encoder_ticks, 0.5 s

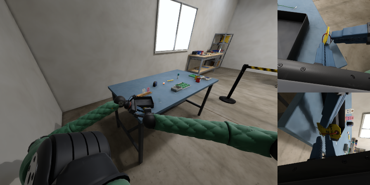R joints 84 -8 -104 106 -164 65 -5, 551 469 45, 59 66 -47, 25 40 88, 9. L joints -34 50 38 133 -103 54 -30, 539 515 45, 73 -38 -56, -57 -80 -20, 1. Torso joints 563. Camera 118 77 549, 58 66 -48, 75 -66 0
3006,1957,862,3249,178,2784,1992,9,1659,2617,2481,3557,872,2667,1711,1,563

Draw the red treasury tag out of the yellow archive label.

3009,1953,857,3242,180,2778,1997,10,1659,2617,2480,3557,872,2667,1710,0,564
